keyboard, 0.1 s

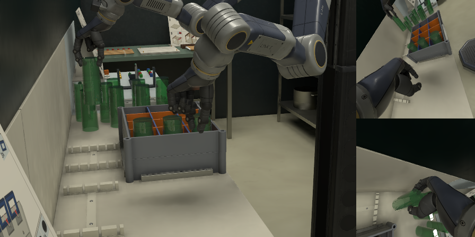R -271 218 1419, 0 100 0, -92 0 39, 42, tips 16 18 124, 24 75 125, 6 75 125, -10 43 56, -22 42 50. L 28 284 945, 0 100 0, 57 0 -82, 5, tips 15 -32 124, 16 -61 125, 6 -43 74, -10 -40 66, -21 -39 60. Base. Camera 475, -1 27 96, 100 3 0

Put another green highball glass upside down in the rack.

R> d14 r1 s17 q2 x15 L> x1
